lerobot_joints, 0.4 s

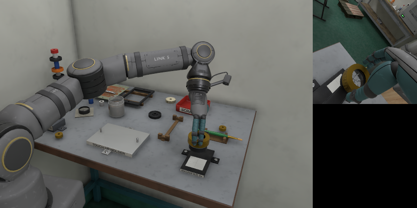R joints 9 78 -90 59 43 106 106, 347 -365 111, 0 -4 -100, -100 1 0, 67, tips 12 -1 105, 18 79 105, 3 79 105. Torso joints 533. Base. Camera -274 -381 505, 87 19 -45, 22 -98 1
{"j1.pos": 8.8, "j2.pos": 77.9, "j3.pos": -89.6, "j4.pos": 58.7, "j5.pos": 43.0, "j6.pos": 106.4, "j7.pos": 106.1, "grip.pos": 83, "thumb_x.pos": 12.4, "thumb_y.pos": -0.8, "thumb_z.pos": 104.8, "index_x.pos": 18.1, "index_y.pos": 78.8, "index_z.pos": 105.3, "middle_x.pos": 3.2, "middle_y.pos": 79.2, "middle_z.pos": 105.3, "t1.pos": 532.7, "forward.pos": 0.0, "left.pos": 0.0, "turn_left.pos": 0.0}

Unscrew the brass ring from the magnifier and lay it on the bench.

{"j1.pos": 10.4, "j2.pos": 78.3, "j3.pos": -88.0, "j4.pos": 57.2, "j5.pos": 43.4, "j6.pos": 107.3, "j7.pos": 105.7, "grip.pos": 83, "thumb_x.pos": 12.5, "thumb_y.pos": -0.7, "thumb_z.pos": 104.8, "index_x.pos": 18.1, "index_y.pos": 78.6, "index_z.pos": 105.3, "middle_x.pos": 3.6, "middle_y.pos": 79.2, "middle_z.pos": 105.0, "t1.pos": 532.8, "forward.pos": 0.1, "left.pos": -0.1, "turn_left.pos": 0.0}
